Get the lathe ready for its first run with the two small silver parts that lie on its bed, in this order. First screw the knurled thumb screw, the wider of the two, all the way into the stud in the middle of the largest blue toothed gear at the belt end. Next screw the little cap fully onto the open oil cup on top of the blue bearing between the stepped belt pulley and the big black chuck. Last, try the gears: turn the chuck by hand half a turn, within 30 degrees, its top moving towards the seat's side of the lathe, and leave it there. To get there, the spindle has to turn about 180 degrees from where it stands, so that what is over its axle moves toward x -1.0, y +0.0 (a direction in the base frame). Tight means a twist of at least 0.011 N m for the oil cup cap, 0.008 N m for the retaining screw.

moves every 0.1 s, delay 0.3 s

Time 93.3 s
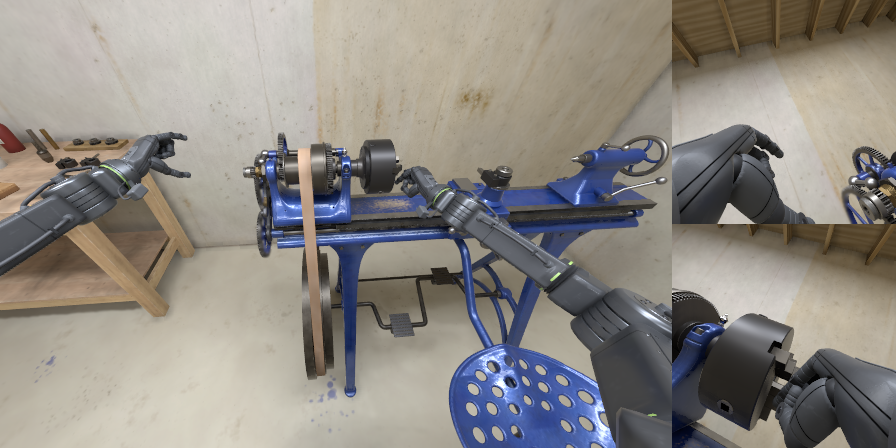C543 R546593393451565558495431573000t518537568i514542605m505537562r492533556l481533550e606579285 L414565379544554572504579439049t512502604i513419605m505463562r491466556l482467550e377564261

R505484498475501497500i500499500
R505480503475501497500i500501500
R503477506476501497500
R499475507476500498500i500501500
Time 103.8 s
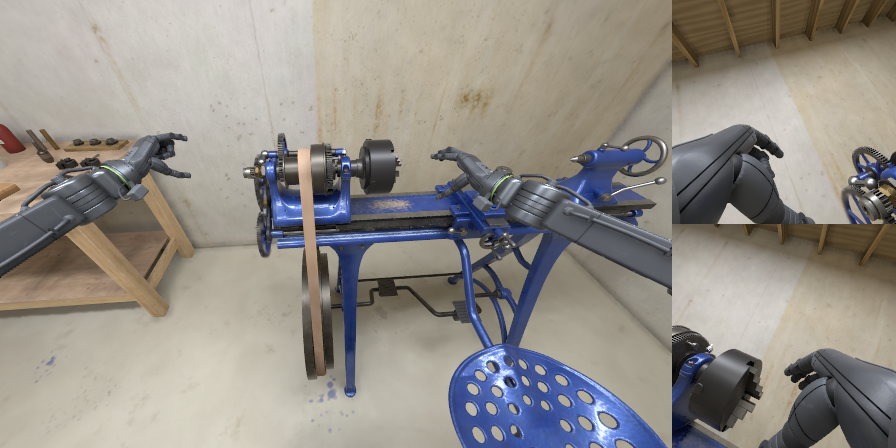C543 R561575372452566558495432573081t513490603i517589604m503589605r490588602l476586587e622562266 L414566379544554572504579439049t512502604i513419605m505463562r491466556l482467550e377564261

hold
hold
hold
hold
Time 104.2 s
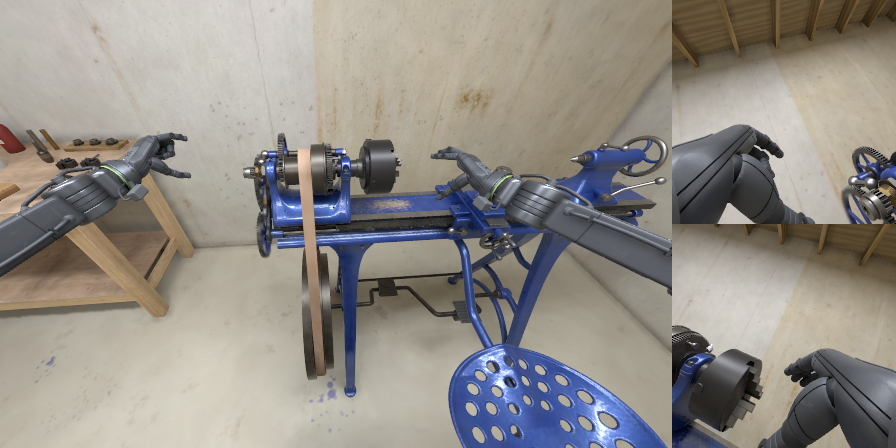C543 R561575372452566558495432573081t513490603i517589604m503590605r490591602l476588586e622562266 L414566379544554572504579439049t512502604i513419605m505463562r491466556l482467550e377564261

hold
hold
hold
hold
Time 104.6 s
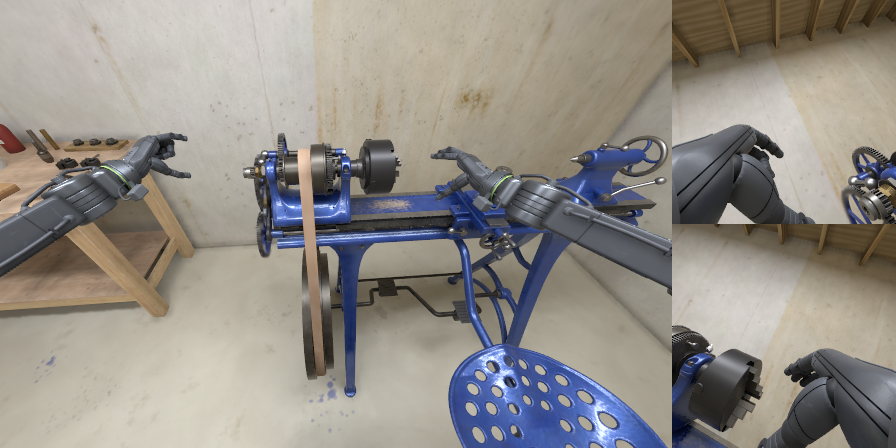C543 R561575372452566558495432573081t513490603i517589604m503590605r490591602l476588586e622562266 L414566379544554572504579439049t512502604i513419605m505463562r491466556l482467550e377564261

hold
hold
hold
hold
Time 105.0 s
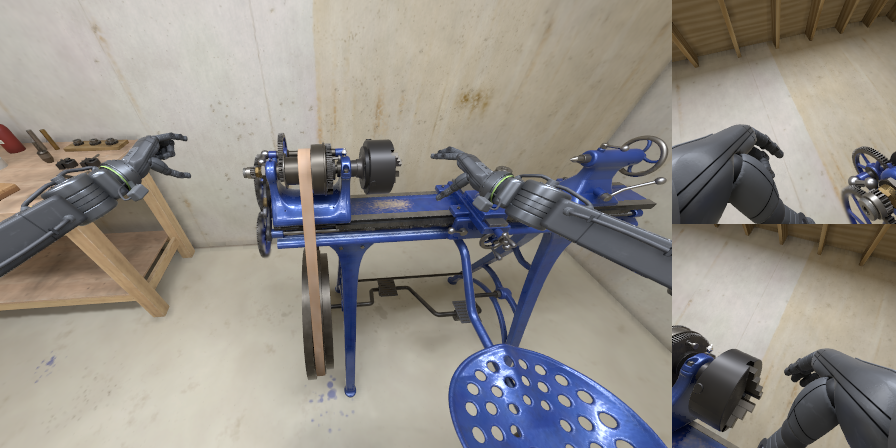C543 R561575372452566558495432573081t513490603i517589604m503590605r490591602l476588586e622562266 L414566379544554572504579439049t512502604i513419605m505463562r491466556l482467550e377564261

done
